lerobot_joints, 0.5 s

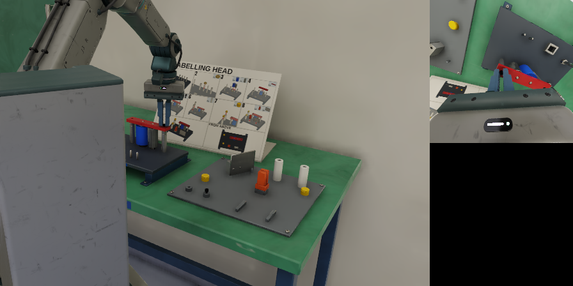R joints 55 37 -1 84 1 59 -15, 389 -474 130, 0 0 -100, 64 76 0, 8. Torso joints 532. Base. Camera -563 118 497, 72 -60 -36, -62 -78 5
{"j1.pos": 54.6, "j2.pos": 37.1, "j3.pos": -0.9, "j4.pos": 84.4, "j5.pos": 0.5, "j6.pos": 58.7, "j7.pos": -15.5, "grip.pos": 7, "t1.pos": 531.9, "forward.pos": 0.0, "left.pos": 0.0, "turn_left.pos": 0.0}

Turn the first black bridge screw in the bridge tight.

{"j1.pos": 44.2, "j2.pos": 38.1, "j3.pos": -16.8, "j4.pos": 84.4, "j5.pos": 12.0, "j6.pos": 59.4, "j7.pos": 42.5, "grip.pos": 0, "t1.pos": 531.9, "forward.pos": 0.1, "left.pos": -0.1, "turn_left.pos": 0.0}
